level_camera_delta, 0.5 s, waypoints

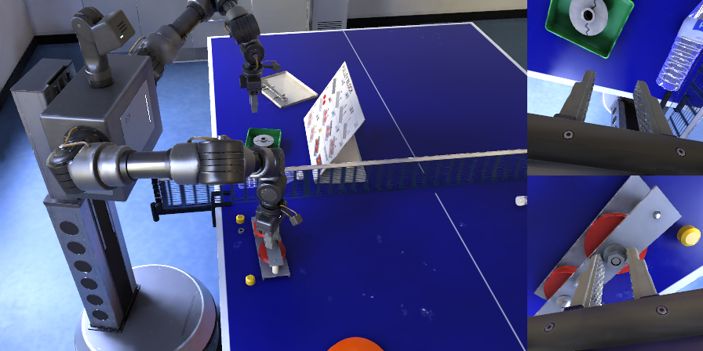R 11 1079 1033, 0 100 0, -43 0 -90, 27. L -47 927 1545, 0 100 0, 13 0 -99, 44. Camera 1160, -1 63 78, 100 1 0

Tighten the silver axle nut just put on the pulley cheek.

R500500500500368500500 L500500500500500500500
